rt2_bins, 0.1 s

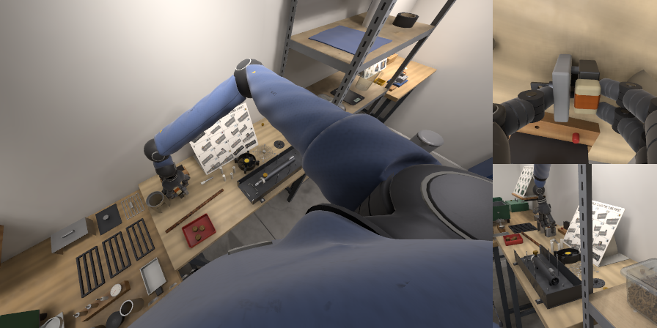R 652 143 900, 19 9 -98, -42 91 0, 46, tips 0 -33 176, 15 35 178, -15 36 178. Base. Head -24 55. Camera 125 -32 1727, 52 -23 -82, -41 -91 0

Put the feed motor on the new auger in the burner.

0 128 126 137 128 128 128 203 128 128 128 128 128 128 128 128 128 128 128 128 128 128
